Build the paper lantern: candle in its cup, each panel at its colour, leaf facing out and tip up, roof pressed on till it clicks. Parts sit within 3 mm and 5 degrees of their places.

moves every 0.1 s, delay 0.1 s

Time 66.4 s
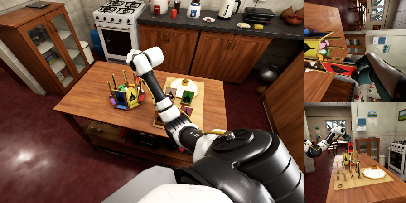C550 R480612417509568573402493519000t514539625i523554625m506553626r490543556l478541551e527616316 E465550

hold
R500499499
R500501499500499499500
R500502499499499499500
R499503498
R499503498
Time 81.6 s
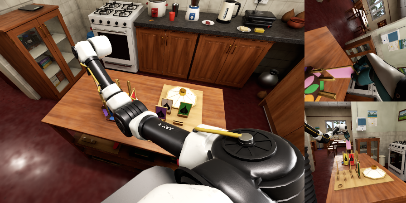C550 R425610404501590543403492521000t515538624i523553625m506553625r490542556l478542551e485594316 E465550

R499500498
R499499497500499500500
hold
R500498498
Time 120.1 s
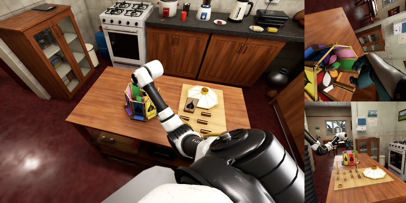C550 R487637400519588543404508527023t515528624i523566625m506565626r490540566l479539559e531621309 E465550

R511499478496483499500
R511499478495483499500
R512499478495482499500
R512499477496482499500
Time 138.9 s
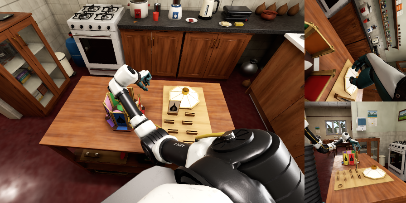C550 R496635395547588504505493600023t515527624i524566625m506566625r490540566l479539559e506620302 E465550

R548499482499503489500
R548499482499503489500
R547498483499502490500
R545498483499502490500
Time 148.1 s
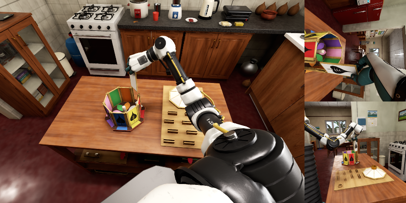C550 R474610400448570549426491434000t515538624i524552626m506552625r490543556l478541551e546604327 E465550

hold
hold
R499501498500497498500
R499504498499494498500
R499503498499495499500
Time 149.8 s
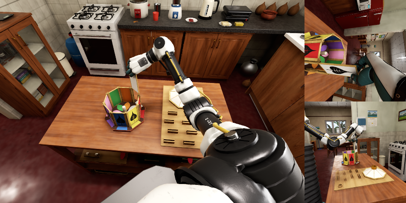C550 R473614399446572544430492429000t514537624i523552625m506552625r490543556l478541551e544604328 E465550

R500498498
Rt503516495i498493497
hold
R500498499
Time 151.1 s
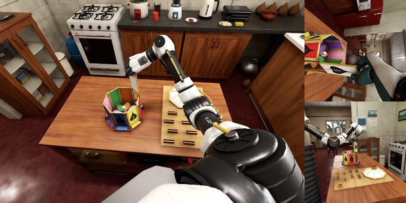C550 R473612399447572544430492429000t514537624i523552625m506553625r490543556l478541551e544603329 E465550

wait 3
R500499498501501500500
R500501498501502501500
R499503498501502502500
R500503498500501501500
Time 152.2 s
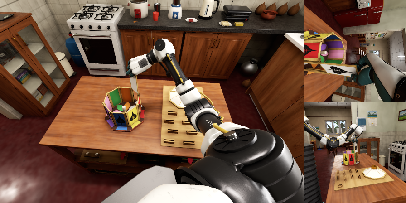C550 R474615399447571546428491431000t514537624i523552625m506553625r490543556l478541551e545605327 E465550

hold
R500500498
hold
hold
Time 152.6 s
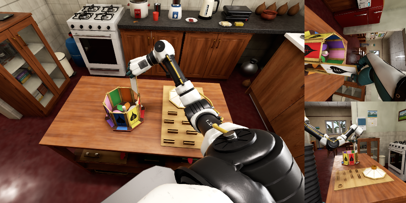C550 R473616399447571546428491431000t514537624i523552625m506553625r490543556l478541551e545605327 E465550

hold
R500510499t503516494i499493497m499491495
R500523499
R499533498
R499537498
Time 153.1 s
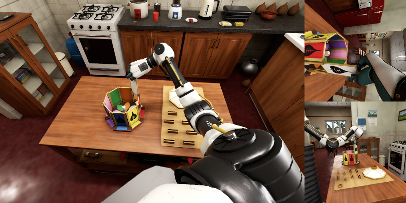C550 R474622399447571546429491431000t514538624i524552625m506553625r490543556l478541551e545607325 E465550

R500540498
R500540498
R500536499
R500530499
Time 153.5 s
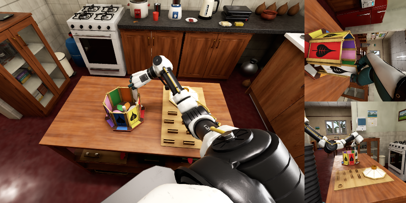C550 R473639399446571546429491431000t514538624i524552625m506553625r490543556l478541551e543611322 E465550

R500521499
R499513499
R499504498
hold
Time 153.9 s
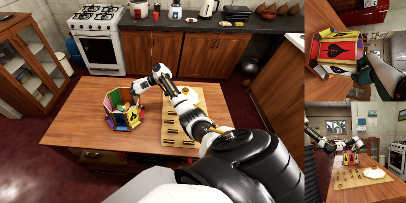C550 R474649399446571546429491431000t514538624i524552625m506552625r490543556l478541551e540612321 E465550

R499500499500500500500
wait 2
Rt503512496i499495498m500494497
Rt501504499i500498499m500498499
R500499499t500499500i500501500m500501500
R500497499t500497500i500503500m500503500
R499492499t500495500i500505500m500505500
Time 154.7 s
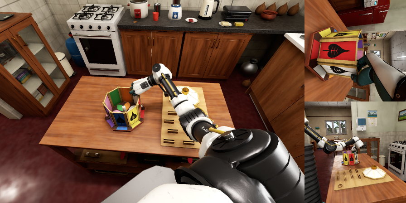C550 R474649399446570546429491431003t514536624i524554625m506554626r490543556l478541551e541612321 E465550

R499485499t501483500i500517500m500517499r500498504l500499504
R501476499t501473500i501526500m500524500r500499504l500499503
R504471499500501500500t501475500i500528500m500526500r500498507l501498506
R512471502499504499500t500484500i499519500m500519500l500500503
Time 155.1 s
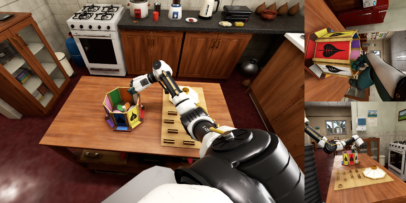C550 R474643399446571546428491431043t515516624i525574626m506574625r490542559l478540554e542611321 E465550

R521475505497506498500r500500503l500500503
R533484509496509498500r500500502l500500502
R542492512495512497500r500500502
R548498513495514496500
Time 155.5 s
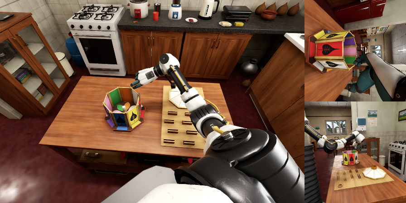C550 R485635403454574548421490440068t515505624i524588626m506588625r490541564l478540558e551608323 E465550

R549498512495514496500r500500502l501500501
R548498511495514496500
R549498511495514496500
R550498511495514496500l500499501
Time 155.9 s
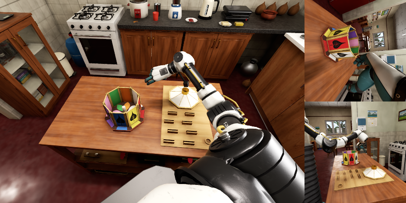C550 R507635408469581550410491458068t515505624i524588626m506588625r490541566l479540559e566602322 E465550

R549498511495514496500
R549498510495515496500
R549498509495515496500
R550497508495515496500
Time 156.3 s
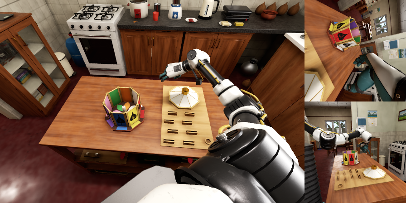C550 R529635413484586549402494480068t515505624i524588626m506588625r490541566l479539560e578594320 E465550

R549498507495515496500
R546501506496514496500
R541506504496512496500
R528518502497509497500
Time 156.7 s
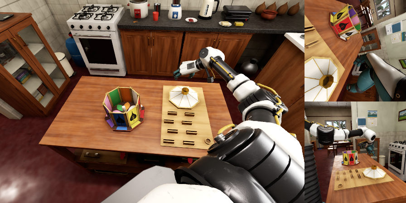C550 R550636416499590544400498501068t515505624i524588626m506588625r490541566l478539560e586585319 E465550

R516530501499506498500
R506535500
R501531499
R499518498
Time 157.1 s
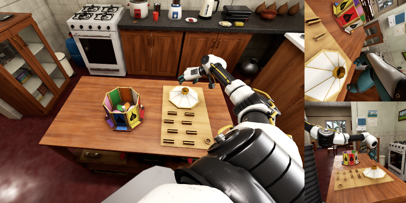C550 R557649417504591542400500508068t515505624i524588626m506588625r490541566l478539560e584589319 E465550

R499505498
hold
R499498498
hold
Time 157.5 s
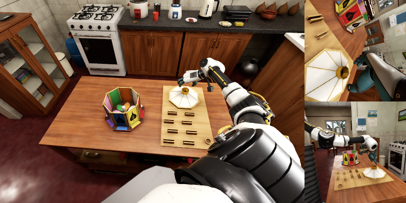C550 R557652417504590542400501508068t515505624i524588626m506588625r490541566l479539560e581592319 E465550

hold
hold
R499497499
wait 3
R500508498
R500517498499500500500
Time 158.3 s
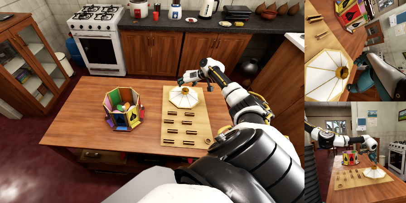C550 R557652417504591542400501508068t515505624i524588626m506588625r490541566l479539560e581592319 E465550

R499522498
R499520499
R499518498
R499513498
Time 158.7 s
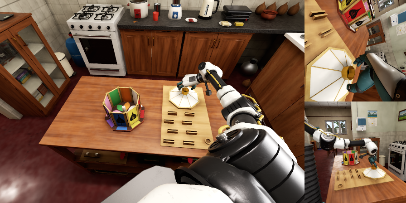C550 R558661417504591541400500508068t515505624i524588626m506588625r490541566l479539560e576596320 E465550

R499506498
R499501498500501500500
hold
hold
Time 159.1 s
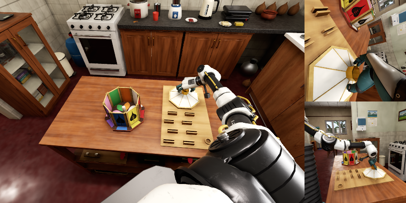C550 R557665417504591541400501509068t515505624i524588626m506588625r490541566l479539560e573597321 E465550

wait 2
Rt500505500i500496500m500495500
hold
Rt500505500m500495500
Rt500504500i500496500m500495500
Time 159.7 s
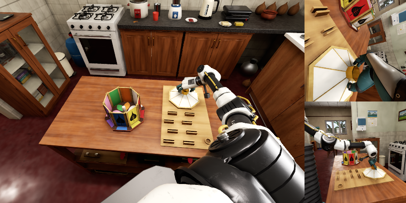C550 R557665417504591541400501509060t515509624i524585626m506584625r490541566l479539560e573598321 E465550

Rt500504500i500496500m500495500
Rt500504500i500495500m500495500
Rt500504500i500495500m500495500
Rt500504500i500495500m500495500
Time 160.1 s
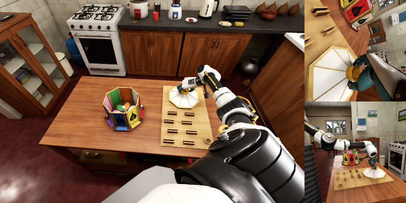C550 R557665417504591541400501509051t515514624i524580626m506578625r490541566l479539560e573597321 E465550

Rt500504500i500495500m500495500
Rt500504500i500494500m500495500
Rt500499500i500494500m500501500
Rt500505499i500497499m500498499
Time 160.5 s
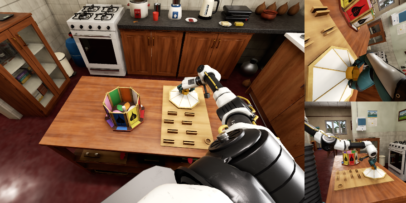C550 R557665417504591541400501509043t515516625i524574626m506574625r490541566l479539560e573597321 E465550

Rt501517497i499493498m500493498r500500497l501501498
Rt502528493i499489497m500488496
R500492498t503530493i499486497m500487496r500500497l501500497
R500481498i498485497m499486496r500500497l501500497
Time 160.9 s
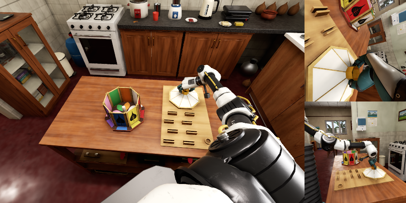C550 R557665417504591541400500509040t515518624i524573625m506573625r490541564l479540558e573597321 E465550

R500469498r500500497
R499458498r500500497l500500498
R499450498r500500497l500500498
R499447498
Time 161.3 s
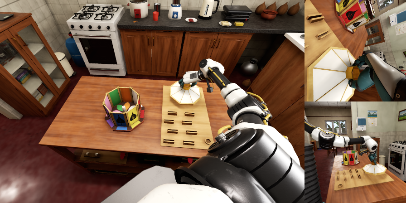C550 R558651417504591541400501509040t515518624i523573625m505572625r490540561l479539555e580593319 E465550

R498447498t503529492r500501497l500501498
R495449498
R486458497499499501500
R474472496498498501500i499484496r499501498l500501499
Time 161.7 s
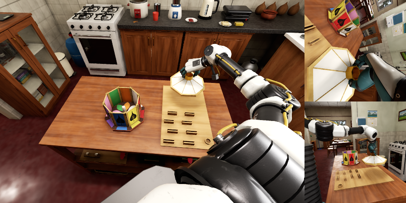C550 R556630417504591541400501509039t515518624i523573625m505572625r490541558l479540553e590580318 E465550

R462486494
R453495492498498500500
R450499490498498500500
R447499489499498500500
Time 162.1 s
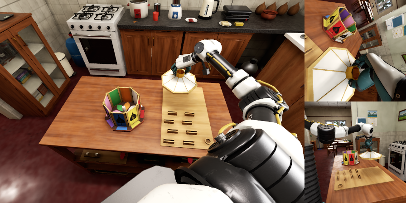C550 R539625414502592538400500506039t515519624i525573625m505572625r490542556l478541552e586583320 E465550

R447499487
R447499486500499501500
R449499485
R449499483500499500500
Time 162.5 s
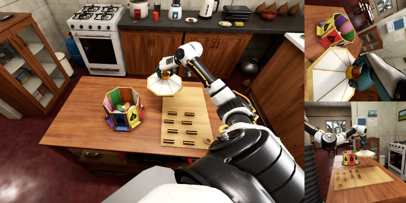C550 R517626409501593538400500504039t515519624i525573625m505572625r490542556l478541552e573597321 E465550

R450498482
R450498481
R450498479
R451498478
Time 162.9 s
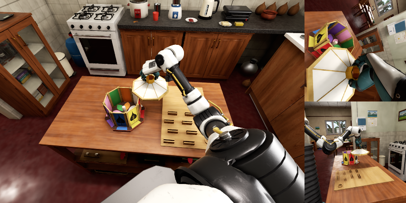C550 R496626402501593538400500504039t515519624i525573625m505572625r490542556l478541552e554609320 E465550

R451497476500501500500
R452497475
R454495475
R456493474500501500500
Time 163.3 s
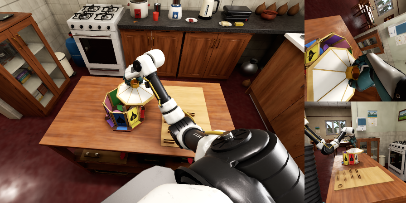C550 R475625392502593538400500504039t515519624i525573625m505572625r490542556l478541552e531617315 E465550

R460492474
R465492476500501500500
R476494483
R489496492
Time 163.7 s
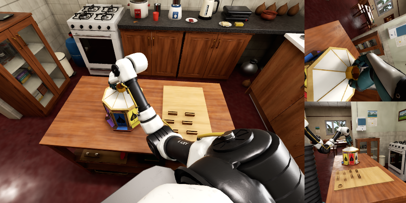C550 R459623383502593537400500506039t515519624i525573625m505572625r490542556l478541552e510619306 E465550

hold
hold
hold
Rt504533490i497481495m501485495r500501499l500501499
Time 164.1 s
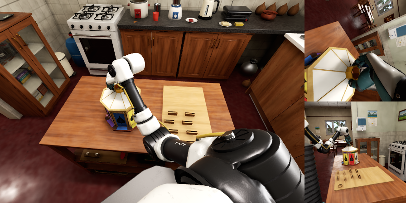C550 R458623382502593537400500506039t515519624i525573625m505572625r490542556l478541552e507619304 E465550

R499500498500501500500t505540486i496478493m501482493
R499502498t505541485i496477493
R500504499500502500500
R500504499501502500500
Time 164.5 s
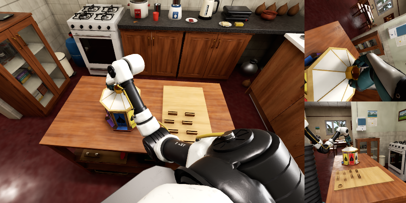C550 R458624382503593537400500507039t515519624i524573625m507571625r490543556l478542551e507619304 E465550

R500504499501502500500
R500504499
R500504499500501500500
R500504499500501500500
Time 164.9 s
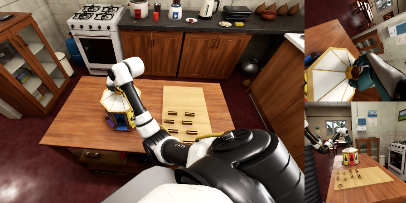C550 R458626382503593538400500510038t515519624i524573625m507571625r490543556l478542551e507620302 E465550

R500504499
R500504499
R500503498
R500503498
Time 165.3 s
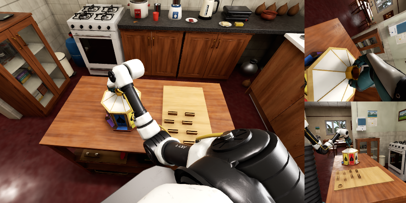C550 R458629382504593538401500510038t515519624i524573625m507571625r490543556l478542551e507620301 E465550

R499504498
R500504499
R500505498
R500506498
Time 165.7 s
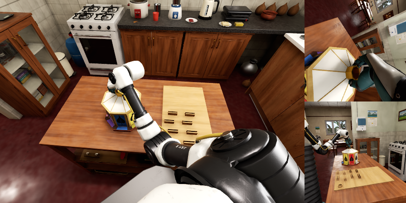C550 R458630383503592538401499511038t514519624i524573625m507572625r490543556l478542551e508621301 E465550

R500508498
R500511498
R500513498499500499500
R500514498
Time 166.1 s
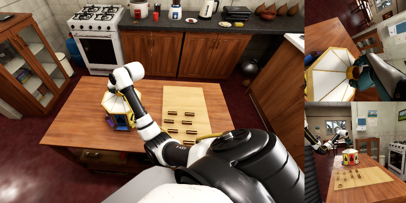C549 R457631383503592539401499511038t513519624i523573625m506572625r490543556l478542551e508621301 E465550

Rt506541485i498478494m499481493
R499499500500500500500
R499499500499499499500
hold
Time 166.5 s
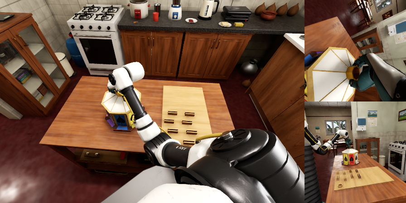C549 R458630383504592539401499512038t513519624i524573625m505571625r490543556l478542551e508621300 E465550

hold
R499501499500500500500
hold
R500500499
R500498498499500500500
R500495498
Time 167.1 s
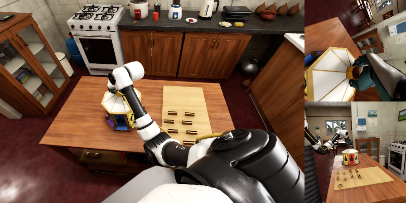C550 R458630383504592539401499511038t513519624i524573625m505571625r490543556l478542551e508621301 E465550

hold
R500495498
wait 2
R500497498t502524494i499487497m501489496
R500499498t500502500i500499500m500499500
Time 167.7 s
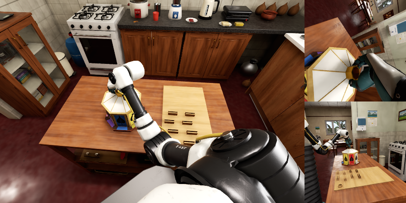C550 R458630382504593537401500511038t514519624i524573625m505571625r490543556l478542551e508621300 E465550

Rt500498500i500502500m500502500
R500497498t500496500i499504500m499504500
R500494498t501491500i499509500m500508500r500499502l500499501
R500489498t501486499i499515499m501516499r500499504l500499503
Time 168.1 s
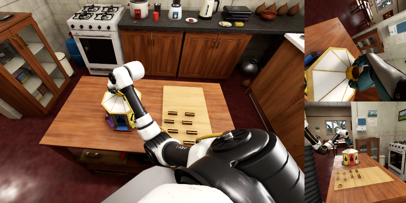C550 R458630382504593538401499511044t514516624i524576626m505574625r490543556l478542551e508621301 E465550

R500482498t501491500i500510500m501512500r500498507l500499504
R500476497i500504500m501506500l501498506
R504471492t500501500r500500503
R508469485t500501500r500500502l501500502
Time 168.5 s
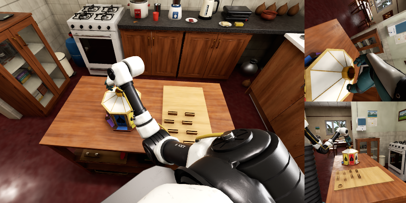C550 R458623382504592538401499511069t515505624i524588625m506588625r490541562l478540555e506619303 E465550

R514469477r500500502l500500502
R517471472r500500502
R517476472r500500502
R514482477
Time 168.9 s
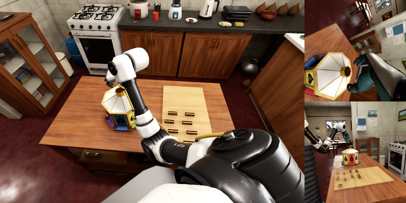C550 R464611374503592538401499511067t515506624i523588626m506588625r490541564l478540559e505619302 E465550

R508490486l501500501
hold
hold
hold
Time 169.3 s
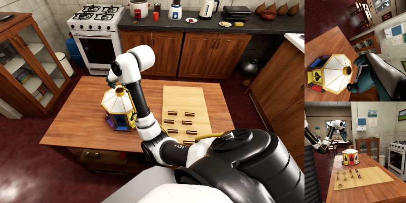C550 R467606368504592538401499511067t515506624i523588626m506588625r490541566l479539560e505620301 E465550

hold
hold
hold
hold
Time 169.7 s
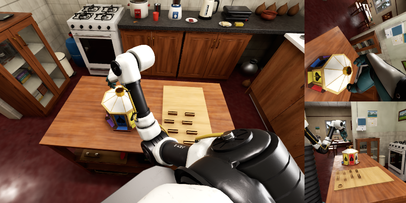C550 R467606368504593538401499511067t515506624i523588626m506588625r490541566l479539560e505620301 E465550

hold
hold
hold
hold
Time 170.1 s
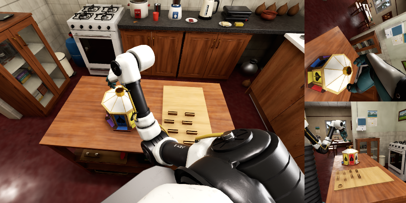C550 R467606368504593538401499511067t515506624i523588626m506588625r490541566l479539560e505620301 E465550

done
